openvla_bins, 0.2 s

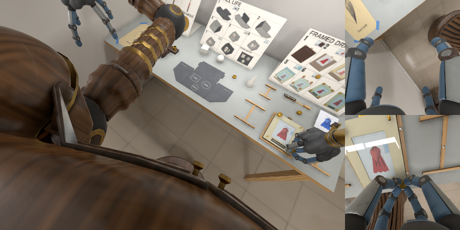R 590 169 680, 0 43 90, -8 90 -43, 17, tips 0 -17 178, 18 0 177, -1 20 179, -19 0 178. L -357 -402 654, 0 43 90, 89 41 -20, 195, tips 0 110 179, 110 0 179, 0 -110 179, -110 0 179. Base. Camera 733, 0 -43 -90

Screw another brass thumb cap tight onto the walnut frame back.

128 126 123 128 128 128 3 128 128 128 128 128 128 128 128 128 128 128 128 128 128 128 128 128 128 255 128 128 128 128 128 128 128 128 128 128 128 128 128 128 128
